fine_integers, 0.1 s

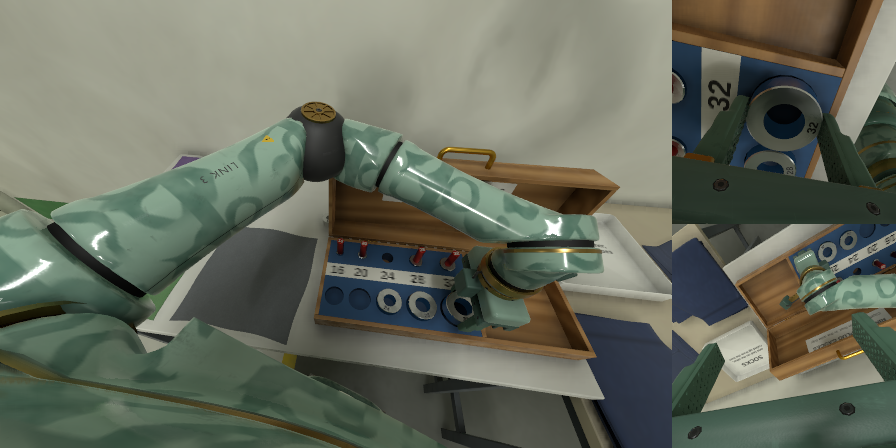R 295 -199 500, 12 1 -99, 0 100 1, 110. L 361 -132 65, 0 1 -100, -97 -25 0, 59. Base. Head 23 52. Camera 145 29 482, 57 24 -78, 39 -92 0
29539,-19925,49974,-5,30184,97,11000,36088,-13227,6495,-24824,19179,48,5872,0,0,0,3982,9010

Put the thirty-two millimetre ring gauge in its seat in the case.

29517,-19899,49986,-5,30182,94,11000,36130,-13243,6151,-24826,19182,35,4855,-3,1,0,3969,9029
